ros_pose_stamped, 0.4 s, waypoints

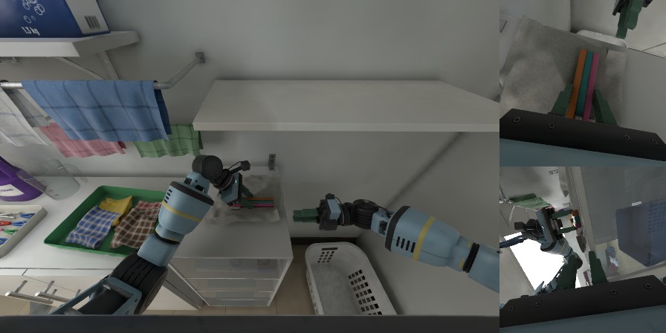R 445 -157 900, 5 99 -14, 0 -14 -99, 22. L 507 0 900, 1 -59 -80, -100 -1 0, 37. Base. Head 0 43. Camera 151 0 1399, 73 0 -68, 0 -100 0
right_pose: {position: {x: 0.4446, y: -0.1568, z: 0.8998}, orientation: {x: -0.756, y: 0.016, z: -0.016, w: 0.654}}
right_gripper: {position: 0.0221}
left_pose: {position: {x: 0.5070, y: 0.0000, z: 0.9004}, orientation: {x: 0.674, y: -0.669, z: 0.224, w: 0.219}}
left_gripper: {position: 0.0367}
base: {forward: 0.0000, left: 0.0000, turn_left: 0.000}
head: {pan: 0.001, tilt: 0.749}

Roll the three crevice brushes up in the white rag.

right_pose: {position: {x: 0.4449, y: -0.1570, z: 0.8998}, orientation: {x: -0.756, y: 0.016, z: -0.016, w: 0.654}}
left_pose: {position: {x: 0.5061, y: 0.0011, z: 0.9059}, orientation: {x: 0.671, y: -0.672, z: 0.223, w: 0.220}}
left_gripper: {position: 0.0267}
base: {forward: 0.0001, left: 0.0000, turn_left: 0.000}
head: {pan: -0.002, tilt: 0.748}
